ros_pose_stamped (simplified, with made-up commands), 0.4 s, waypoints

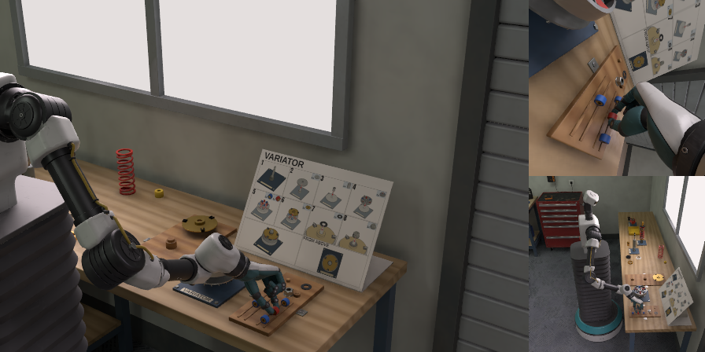R 309 -576 32, -7 -53 -85, 99 -14 0, 2, tips 15 33 125, 16 57 127, 6 43 74, -10 40 66, -22 39 59. Base. Camera -1043 -1230 1028, 82 41 -40, 45 -89 0
pose: {position: {x: 0.3092, y: -0.5755, z: 0.0317}, orientation: {x: 0.727, y: 0.628, z: -0.208, w: 0.182}}
gripper: {position: 0.0020}
thumb: {thumb_x: 0.0150, thumb_y: 0.0331, thumb_z: 0.1247}
index: {index_x: 0.0163, index_y: 0.0568, index_z: 0.1266}
middle: {middle_x: 0.0062, middle_y: 0.0434, middle_z: 0.0740}
ring: {ring_x: -0.0098, ring_y: 0.0402, ring_z: 0.0659}
little: {little_x: -0.0216, little_y: 0.0391, little_z: 0.0593}
base: {forward: 0.0000, left: 0.0000, turn_left: 0.000}

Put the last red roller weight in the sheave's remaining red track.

pose: {position: {x: 0.3159, y: -0.5725, z: 0.0580}, orientation: {x: 0.724, y: 0.632, z: -0.209, w: 0.179}}
gripper: {position: 0.0000}
thumb: {thumb_x: 0.0162, thumb_y: 0.0456, thumb_z: 0.1202}
index: {index_x: 0.0173, index_y: 0.0448, index_z: 0.1216}
middle: {middle_x: 0.0062, middle_y: 0.0436, middle_z: 0.0695}
ring: {ring_x: -0.0098, ring_y: 0.0402, ring_z: 0.0613}
little: {little_x: -0.0206, little_y: 0.0391, little_z: 0.0563}
base: {forward: 0.0000, left: -0.0001, turn_left: 0.000}
